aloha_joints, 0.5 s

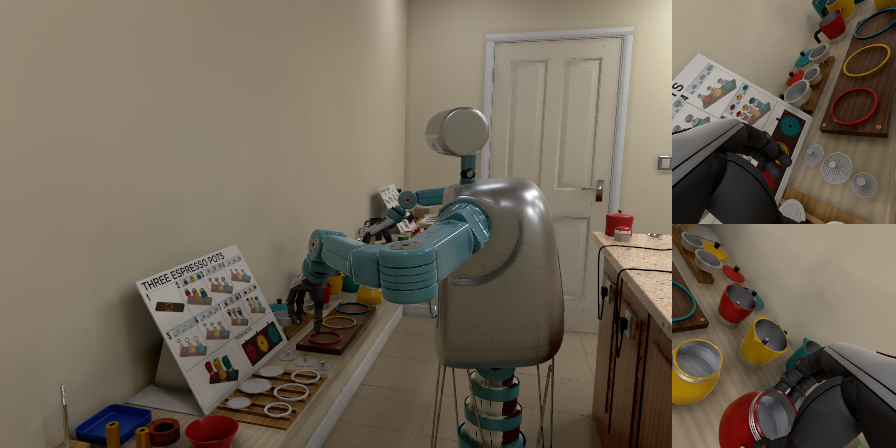R joints 84 100 -80 115 93 -47 -7, 424 -451 141, 0 -1 -100, 94 34 0, 47, tips 15 15 124, 24 78 126, 6 78 126. L joints 65 83 -61 134 73 -54 18, 416 272 133, 0 0 -100, -82 57 0, 62, tips 15 -9 124, 24 -85 125, 6 -85 125. Torso joints 260. Base. Camera -18 1403 551, 30 -94 -16, -95 -31 0
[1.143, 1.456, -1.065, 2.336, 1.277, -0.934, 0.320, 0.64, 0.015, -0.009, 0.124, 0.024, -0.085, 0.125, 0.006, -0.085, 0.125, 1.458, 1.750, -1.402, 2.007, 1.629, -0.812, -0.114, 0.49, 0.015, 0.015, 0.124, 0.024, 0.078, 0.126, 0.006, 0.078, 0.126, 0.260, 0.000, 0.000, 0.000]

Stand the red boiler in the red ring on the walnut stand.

[1.143, 1.457, -1.065, 2.336, 1.278, -0.934, 0.320, 0.64, 0.015, -0.008, 0.124, 0.024, -0.086, 0.125, 0.006, -0.085, 0.125, 1.398, 1.511, -1.335, 2.349, 1.114, -0.964, 0.636, 0.34, 0.016, 0.026, 0.123, 0.023, 0.073, 0.125, 0.006, 0.071, 0.124, 0.259, 0.000, 0.000, 0.000]
